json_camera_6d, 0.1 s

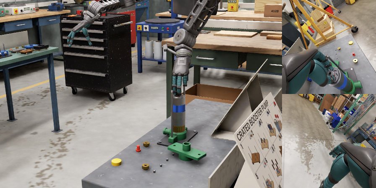R -352 -288 2196, 2 95 30, -97 9 -22, 96, tips 15 -12 123, 21 106 124, 4 106 125, -13 107 122. L 151 -11 1543, 3 96 29, 20 -29 93, 14, tips 15 -31 124, 24 -60 125, 6 -60 125, -10 -43 56. Base. Camera 663, -2 -95 -30
{"right": {"position": [-0.352, -0.288, 2.196], "rotation": [0.234, 0.285, -0.930, -0.972, 0.091, -0.217], "gripper": 0.096, "thumb": [0.015, -0.012, 0.123], "index": [0.021, 0.106, 0.124], "middle": [0.004, 0.106, 0.125], "ring": [-0.013, 0.107, 0.122]}, "left": {"position": [0.151, -0.011, 1.543], "rotation": [-0.979, -0.034, 0.199, 0.201, -0.294, 0.935], "gripper": 0.014, "thumb": [0.015, -0.031, 0.124], "index": [0.024, -0.060, 0.125], "middle": [0.006, -0.060, 0.125], "ring": [-0.010, -0.043, 0.056]}, "base": [0.000, 0.000, 0.000]}

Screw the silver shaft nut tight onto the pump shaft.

{"right": {"position": [-0.352, -0.288, 2.196], "rotation": [0.234, 0.285, -0.930, -0.972, 0.092, -0.217], "gripper": 0.096, "thumb": [0.015, -0.012, 0.123], "index": [0.021, 0.106, 0.124], "middle": [0.004, 0.106, 0.125], "ring": [-0.013, 0.107, 0.122]}, "left": {"position": [0.153, -0.011, 1.545], "rotation": [-0.990, -0.019, 0.141, 0.140, -0.303, 0.943], "gripper": 0.013, "thumb": [0.015, -0.030, 0.124], "index": [0.024, -0.061, 0.125], "middle": [0.006, -0.061, 0.125], "ring": [-0.010, -0.042, 0.056]}, "base": [0.000, 0.000, 0.000]}
